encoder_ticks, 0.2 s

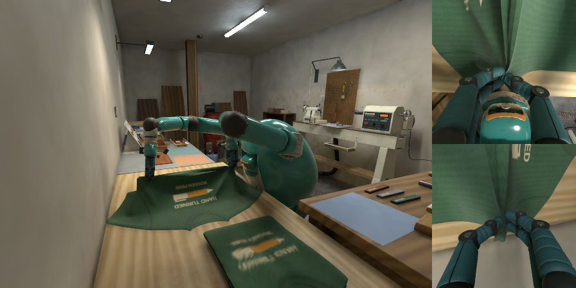R joints 124 32 -82 48 -73 79 132, 670 6 130, 12 25 -96, -1 97 25, 0, tips 0 -9 146, 12 9 146, -12 9 147. L joints 131 43 -71 134 -69 84 30, 263 10 132, 0 -1 -100, 0 -100 1, 0, tips 0 8 145, 12 -7 146, -12 -7 146. Torso joints 386. Base. Camera 712 940 474, -36 -91 -21, -93 37 0
3464,2415,1118,2594,1219,2943,3554,0,0,-9,146,12,9,146,-12,9,147,3538,2541,1243,3573,1260,3006,2388,0,0,8,145,12,-7,146,-12,-7,146,386,0,0,2048

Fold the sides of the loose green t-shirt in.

3474,2416,1141,2585,1235,2939,3547,0,0,17,131,12,-11,137,-12,-12,137,3564,2582,1262,3582,1308,3013,2365,0,0,-16,131,12,12,136,-12,12,136,385,0,0,2048
